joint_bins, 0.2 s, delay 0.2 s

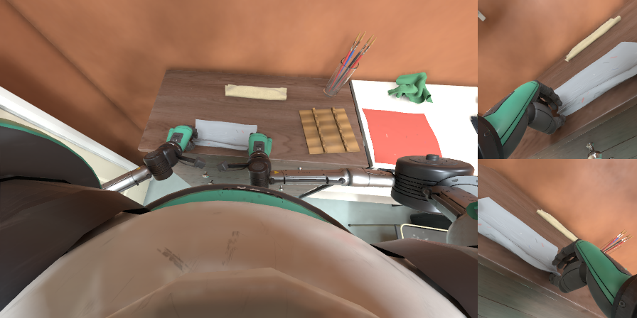R joints 46 30 -103 114 -18 -86 101, 351 -2 175, 32 1 -95, 95 4 32, 19, tips 15 30 124, 21 64 126, 4 64 125, -12 62 121, -29 64 110. L joints -29 52 -22 128 -28 -46 75, 343 231 176, 31 1 -95, -95 -3 -31, 20, tips 15 -30 124, 21 -65 126, 4 -64 125, -12 -62 122, -28 -65 110. Torso joints 356. Base. Head 9 66. Camera 71 9 720, 38 6 -92, 15 -99 0

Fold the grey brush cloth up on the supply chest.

128 129 128 130 129 128 128 60 128 128 128 128 128 128 128 128 128 128 128 128 128 128 128 127 129 129 130 130 127 128 59 128 128 128 128 128 128 128 128 128 128 128 128 128 128 128 128 128 128 128 128 128
